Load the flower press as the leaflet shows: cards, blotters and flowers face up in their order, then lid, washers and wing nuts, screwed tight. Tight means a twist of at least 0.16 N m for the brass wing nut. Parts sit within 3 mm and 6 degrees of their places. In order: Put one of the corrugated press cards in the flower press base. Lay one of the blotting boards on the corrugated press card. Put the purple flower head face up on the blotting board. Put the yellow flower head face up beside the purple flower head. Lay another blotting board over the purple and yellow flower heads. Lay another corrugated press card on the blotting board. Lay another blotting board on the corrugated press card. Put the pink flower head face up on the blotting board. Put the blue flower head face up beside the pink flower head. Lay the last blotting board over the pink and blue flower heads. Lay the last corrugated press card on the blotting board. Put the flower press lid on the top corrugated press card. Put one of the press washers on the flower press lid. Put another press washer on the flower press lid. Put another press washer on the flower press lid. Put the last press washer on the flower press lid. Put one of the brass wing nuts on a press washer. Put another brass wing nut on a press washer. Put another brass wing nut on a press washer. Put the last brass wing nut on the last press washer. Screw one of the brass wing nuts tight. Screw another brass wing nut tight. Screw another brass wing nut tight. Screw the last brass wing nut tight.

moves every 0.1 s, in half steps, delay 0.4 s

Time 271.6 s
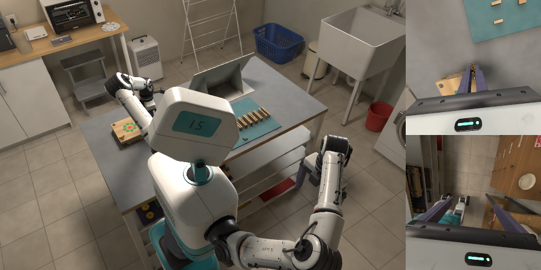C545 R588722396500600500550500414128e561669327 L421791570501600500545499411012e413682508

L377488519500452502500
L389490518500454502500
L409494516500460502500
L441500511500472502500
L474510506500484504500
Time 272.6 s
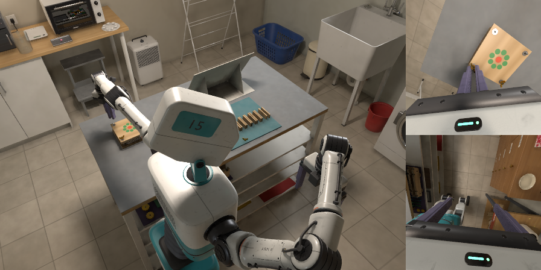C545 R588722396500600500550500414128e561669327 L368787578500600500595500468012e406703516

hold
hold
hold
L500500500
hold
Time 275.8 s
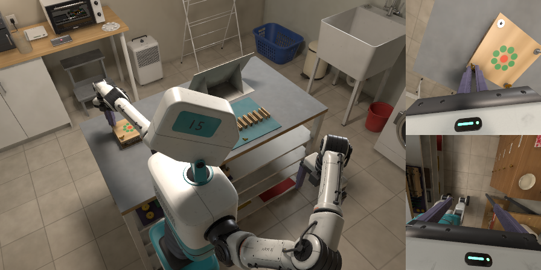C545 R588722396500600500550500414128e561669327 L367797575499600500595501468012e405704515

L501500508500616500500
L503500508500616500500
L503500506502608498519
L502500504502568498500
L502500502500524500500
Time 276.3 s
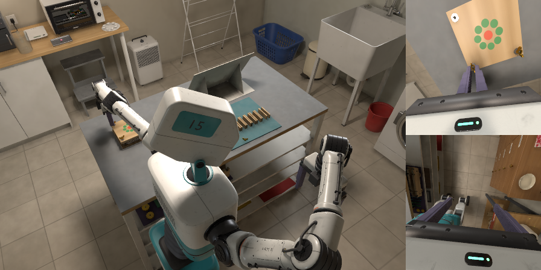C545 R588722396500600500550500414128e561669327 L365797576499600501524501403011e402708514

hold
L498496500
L498474498
L500450498500502500500
L508426499500506500500
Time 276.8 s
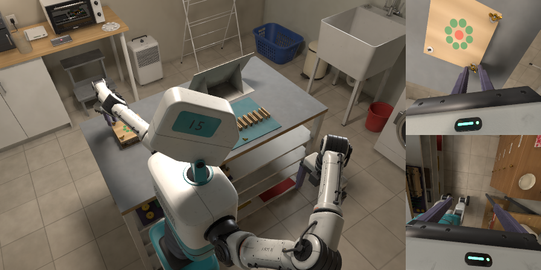C545 R588722396500600500550500414128e561669327 L366797577500600501452501412030e402711514

L524416498500510500500e500452478
L562442495500516500500
L600478491500522498500
L620500489500526498500
L624508489500526498500
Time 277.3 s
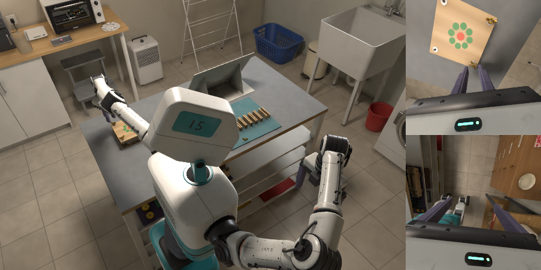C545 R588722396500600500550500414128e561669327 L366787577500600501450501413030e402706512

L626510489500524498500
L626510491500524498500
L626510489500524498500e514482503
L626510489500524498500e515488509
L624508489500524498500e520492516
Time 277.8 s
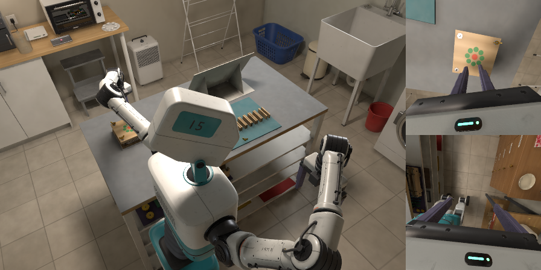C545 R588722396500600500550500414128e561669327 L392780575500600501433500425030e404690504

L626508491500524498500
L626510491500524498500
L624510489500526498500
L624508489500526498500
L624508489500524500500
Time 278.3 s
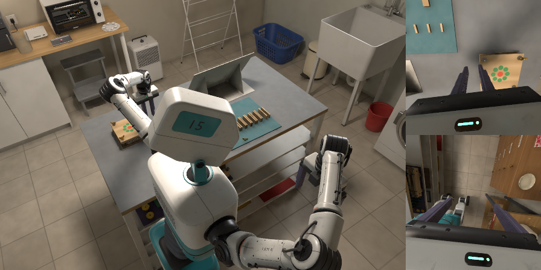C545 R588722396500600500550500414128e561669327 L426782572500600501418500442030e409684506

L624508491500524500500
L624510489500524498500
L624508491500526498500
L624508491500526498500
L620510491500524498500
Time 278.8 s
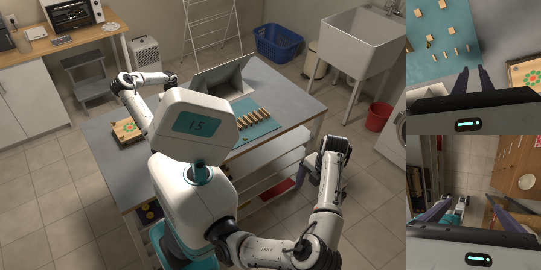C545 R588722396500600500550500414128e561669327 L460785570499600501407500463030e418685516

L610512492500522498500
L584534495500518496500
L554560497502514496500
L526564500502510496500
L510552501
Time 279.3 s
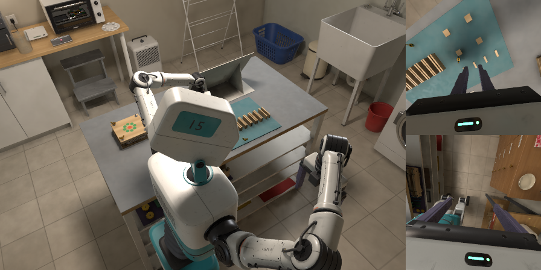C545 R588722396500600500550500414128e561669327 L493787567499600500401499486030e433695530

L502530502500502498500
L500512500
hold
hold
hold
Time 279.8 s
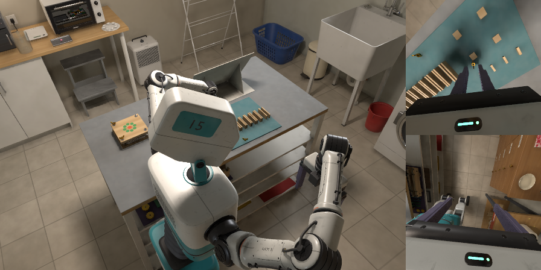C545 R588722396500600500550500414128e561669327 L506801566500600500400500497030e447698535

L500518500500502500500
L500536500
L500538500502502500500
L500530500502502500500
L498520498
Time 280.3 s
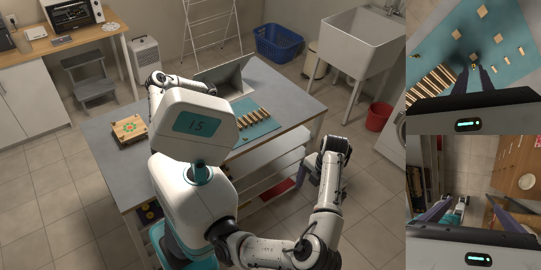C545 R588722396500600500550500414128e561669327 L506802566500600500400500498030e447699535

L500512500500500500470
hold
hold
hold
hold
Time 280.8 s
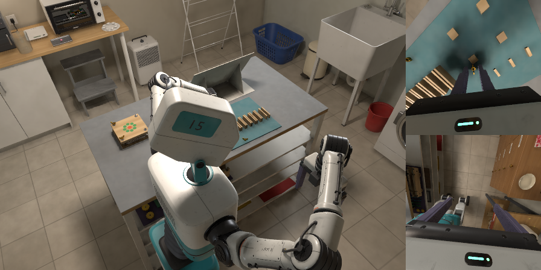C545 R588722396500600500550500414128e561669327 L506810566500600501400500500030e450701537

hold
L498496500
L498476500500496500500
L498452500500492500500
L492430501500480500500
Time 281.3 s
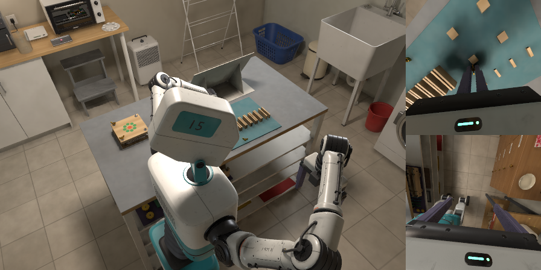C545 R588722396500600500550500414128e561669327 L506811566500600501400500500012e450702537

L476424506498464500500
L441444517498444500500
L406474526498428502500
L384490532500416502500
L379492535500412502500
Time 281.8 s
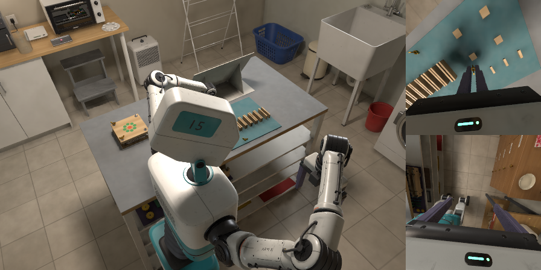C545 R588722396500600500550500414128e561669327 L504799566501600501401501488012e446698535

L377490535500410502500
L375490537498410502500
L375490539498410502500
L375490537500412502500
L377488537500412502500
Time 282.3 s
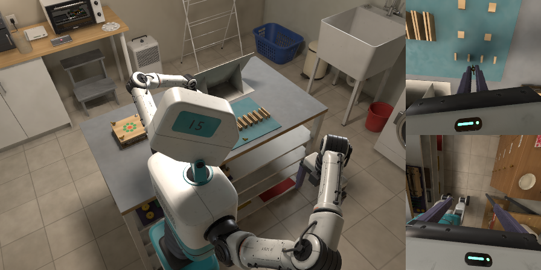C545 R588722396500600500550500414128e561669327 L478793574501600500434501425012e429694528

L377488537500412502500
L377488537500412502500
L379490537500412502500
L379490535500410502500
L379490535500410502500
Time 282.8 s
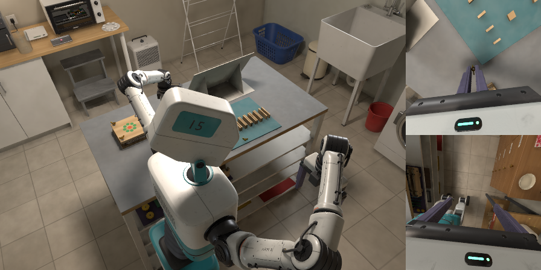C545 R588722396500600500550500414128e561669327 L444790584501600500512500401012e422688521

L389490534500418500500
L404492531500426502500
L428496522500440502500
L453502514500456502500
L478508506500472502500
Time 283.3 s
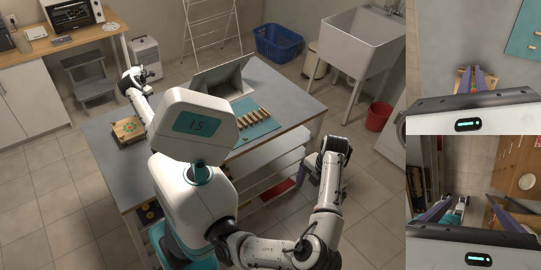C545 R588722396500600500550500414128e561669327 L411787593501600500583499444012e421693522

L492514503500486502500
L498516500500494500500
L500518500
L502518500
L502516500
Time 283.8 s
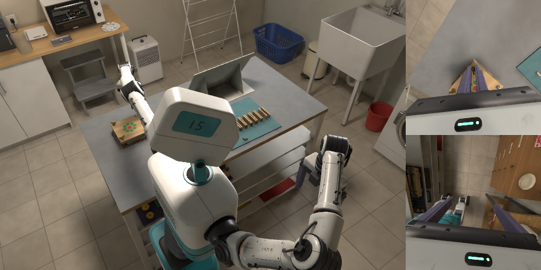C545 R588722396500600500550500414128e561669327 L397787598500600500599500484012e421705528

hold
hold
hold
hold
hold
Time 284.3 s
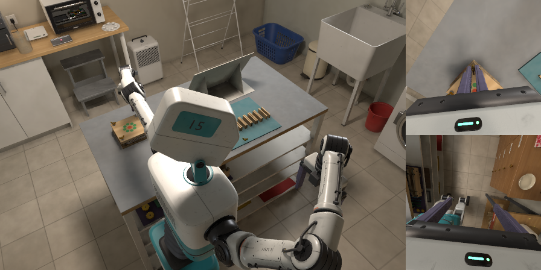C545 R588722396500600500550500414128e561669327 L397792597500600500599500486012e421707528

L500502498
L497504494
L497504492
L499504490
L499504490
L497504490
L499506490
L499508492
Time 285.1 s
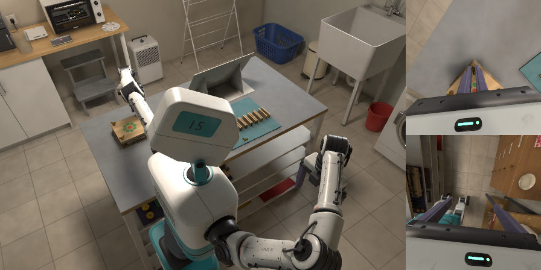C545 R588722396500600500550500414128e561669327 L396792597500600500599500486012e420706528

L500508496
L500508500
L500510500
L500512500
L500512500
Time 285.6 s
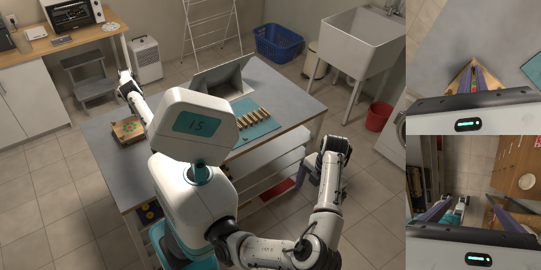C545 R588722396500600500550500414128e561669327 L396794594500600500599500486012e419703526

L500514500
L500510502
L500500500
hold
hold
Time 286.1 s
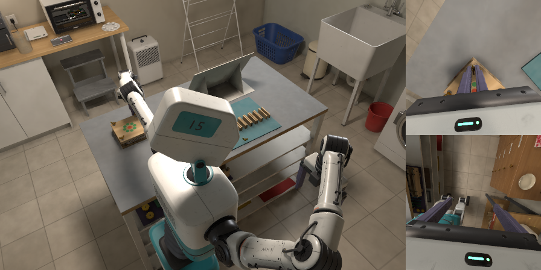C545 R588722395500600500550500414128e561669327 L396796594500600500599500486012e419704527

hold
hold
hold
L498500502500548500500
L498500502500596502500
L498500502502614502500
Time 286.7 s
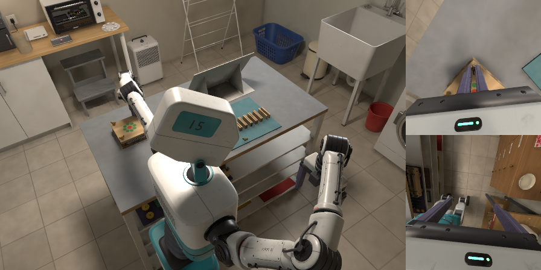C545 R588722396500600500550500414128e561669327 L396797594500600500599500486012e419705527

L498500502502616500500
L500500502500616500500
L500500502500616500500
L500500502500616500500
L500500502500608500518
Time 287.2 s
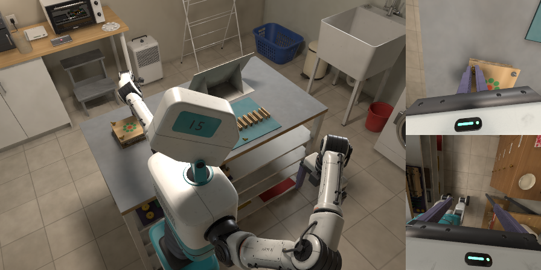C545 R588722396500600500550500414128e561669327 L396797594500600500568500427012e418705526

L500500502500568500500
hold
L500500500
hold
L500500500500500500500
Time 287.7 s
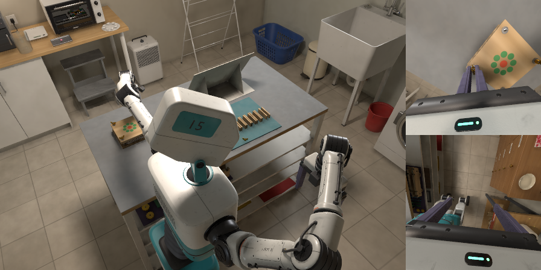C545 R588722396500600500550500414128e561669327 L396797594500600499473499404012e416708525

L500496500
L500482500
L502464498500500500513
L506448497
L518442496500502500520
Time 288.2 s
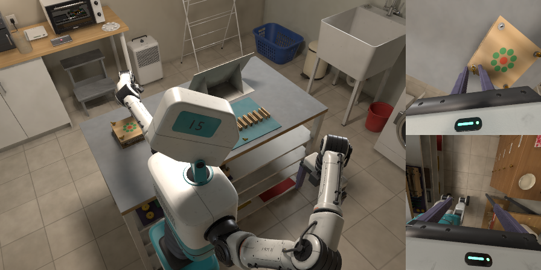C545 R588722396500600500550500414128e561669327 L396797594500600500469500405030e415708525

L543460490500504500500
L563486484500504500500e498460480
L549506488500504500500
L522516496
L504516500
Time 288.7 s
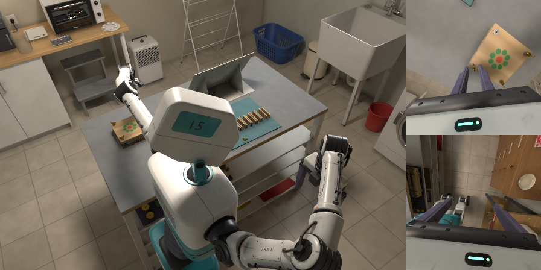C545 R588722396500600500550500414128e561669327 L399786594500600500468500405035e415701523

hold
hold
hold
B504500501
B515500503
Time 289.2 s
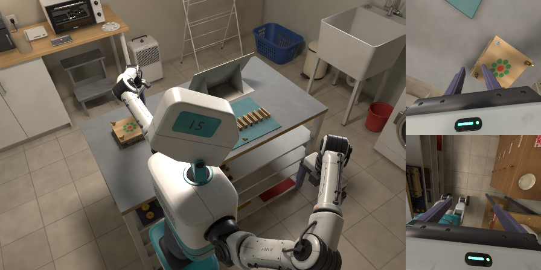C545 R588722396500600500550500414128e561669327 L407787592499600500466500406050e415696520

B525500505
B526500505
B516500503
hold
hold
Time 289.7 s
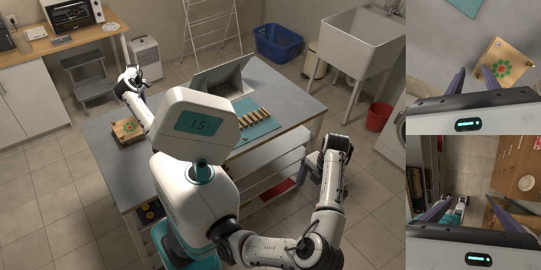C545 R591722398500600500551500414128e564669328 L409787593500600500466500406050e417697521

hold
hold
hold
hold
L504478498500500498500
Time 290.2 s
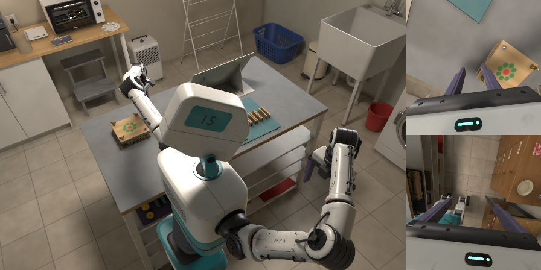C545 R596722402500600500551500414128e571669333 L413787595500600500467500406050e422697525

L518460494498500496492
L559470481498502496500
L598492469497502494484
L615504464497502492500
L619508461497500492494
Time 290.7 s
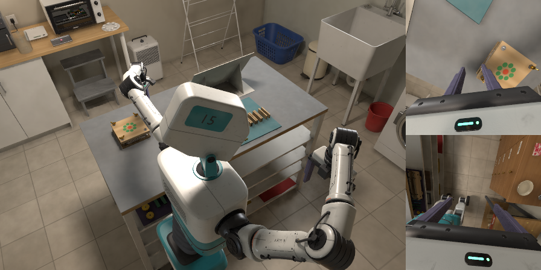C545 R596722402500600500551500414128e571669333 L414784595501600500467500406050e422696524

L621510459497500492500
L623508461497502492500
L623508461497502492500
L621508461495502492500
L621508461495502490500
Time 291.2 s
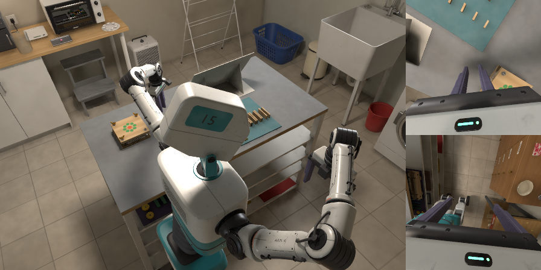C545 R596722402500600500551500414128e571669333 L441783587506600498466500406030e425686520

L621508461497500490500e522504518
L621508461497500490500
L621508461497502492500
L623508461497502492500
L621508461497502490500
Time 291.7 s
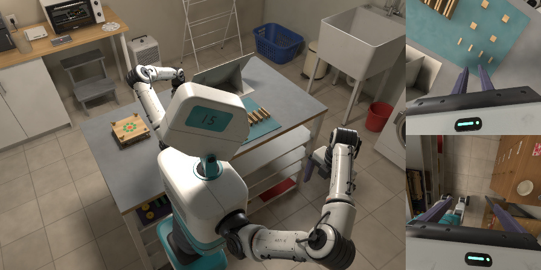C545 R597722402500600500551500414128e571669333 L475785576512599495464499407030e432682522

L621508463497502490500
L621506463497500490500
L621506463497500490500
L621506463497502490500
L623506465497502490500
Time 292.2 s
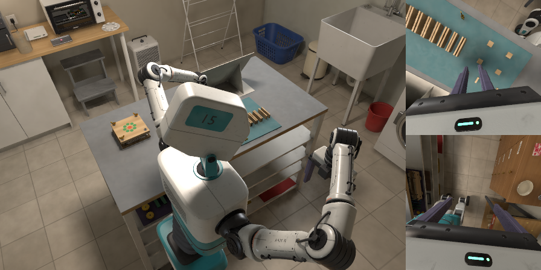C545 R597722402500600500551500414128e571669333 L508788565518598492463499407030e443684529

L619510465499500490500
L598528471499500492500
L570546480499502492500
L536552493
L510546501500500496500
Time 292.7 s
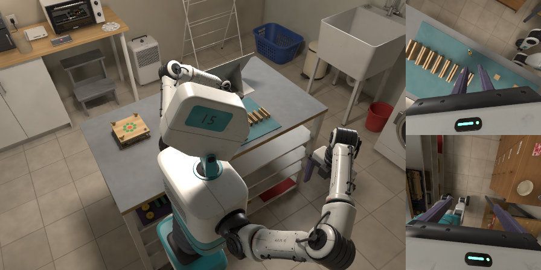C545 R596722402500600500551500414128e571669333 L541790555525596489462499408030e465685534

L502526504
L500508504
hold
hold
hold
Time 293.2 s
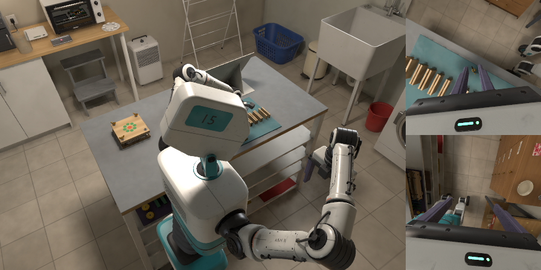C545 R596722402500600500551500414128e571669333 L553801551528595488461499408030e479691536

hold
L498520500
L498538502
L498540502
L500530502
L500518500
L500510500500500500470
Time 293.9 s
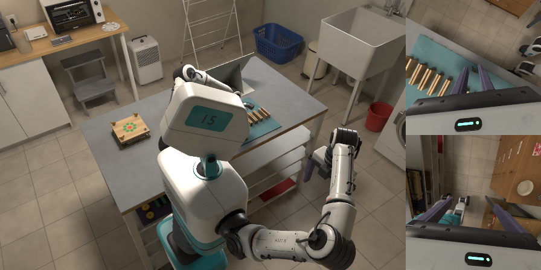C545 R596722402500600500551500414128e571669333 L553803551529595488461500408030e479692537

L500506500
hold
hold
hold
hold
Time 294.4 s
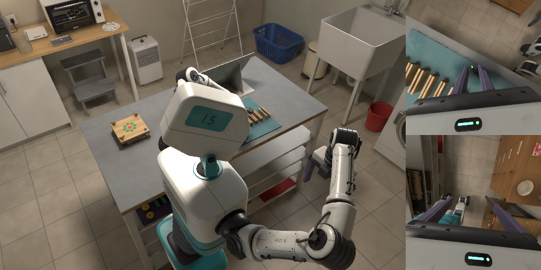C545 R597722402500600500551500414128e571669333 L553810551528595488461500408030e482696538

L500496500
L500476500
L498452500500498500500
L484432501500496500500
L464424503500494500500e444456485
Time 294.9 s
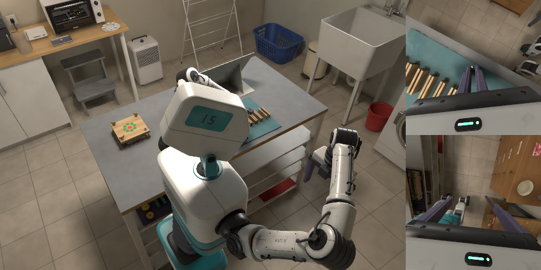C545 R597722402500600500551500414128e571669333 L553811551528595488461500408012e482697538

L426444509500494502500e417466487
L391474512500492502500e401478489
L377490513498490502500
L375492513498490502500
L374494511500492502500
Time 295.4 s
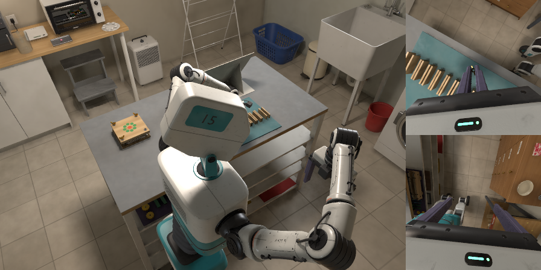C545 R597722402500600500551500414128e571669333 L550797552530595489464501407012e474688536

L372494511500492502500
L373494513500490504500
L373494513498490504500
L373492513498490504500
L371492515500492502500
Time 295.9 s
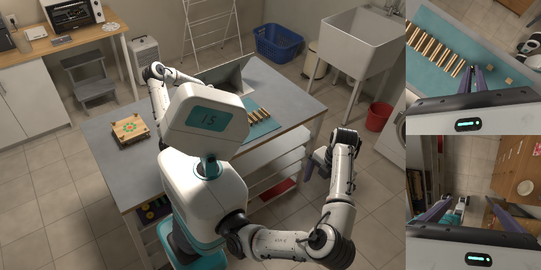C545 R597722402500600500551500414128e571669333 L518792555531595492472501404012e445684530

L371492515500492502500
L371492513500490502500
L371492515500490502500
L373492515500490502500
L373490513500490502500
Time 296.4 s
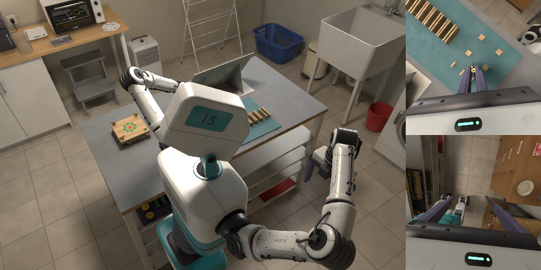C545 R597722402500600500551500414128e571669333 L484790558531595494481500402012e425681516

L373490513500490502500e467514467
L375492513500490502500e470520475
L379492513500490502500e475520484
L395494511500492502500e481518492
L418498509500492502500e486518497
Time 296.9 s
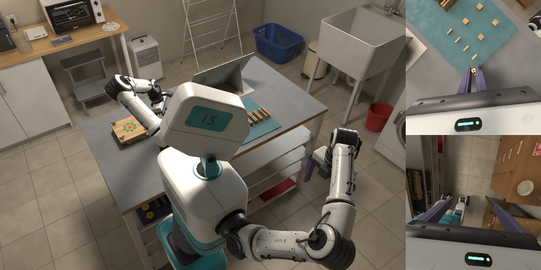C545 R596722402500600500551500414128e571669333 L450787562531595497490500401012e414681503

L456508506
L486516503500498502500
L498518502
L500518500
L500516500500498500500
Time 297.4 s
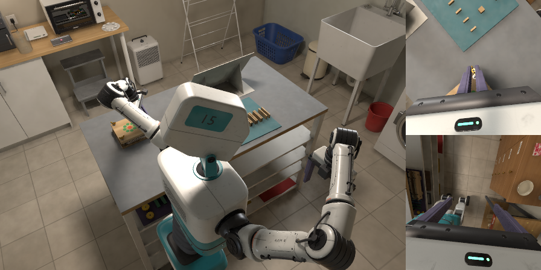C545 R596722402500600500551500414128e571669333 L420786565532595500499500400012e407687498

L502514500
L502508500
hold
hold
hold
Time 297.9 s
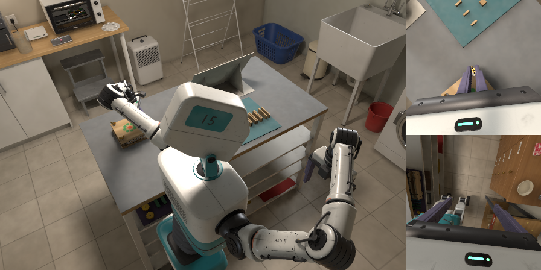C545 R596722402500600500551500414128e571669333 L418790565531595500500500400012e406689500

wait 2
L498500500
L494502501
L492504501
L490504501
L490504499
L490504499
L490504501
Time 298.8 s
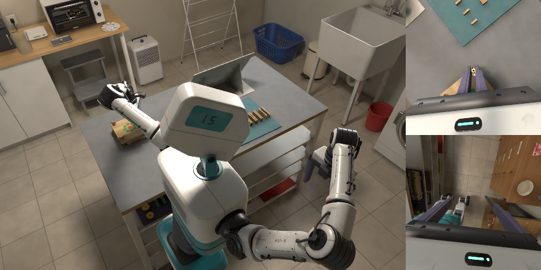C545 R597722402500600500551500414128e571669333 L418791565531595500500500400012e406690500

L492506501
L494508499
L496510500
L498510500
L500510500
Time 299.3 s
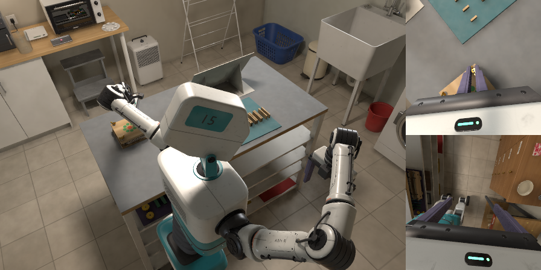C545 R597722402500600500551500414128e571669333 L415792565531595500500500400012e405691501

L500512500
L500512500
L500510500
hold
hold
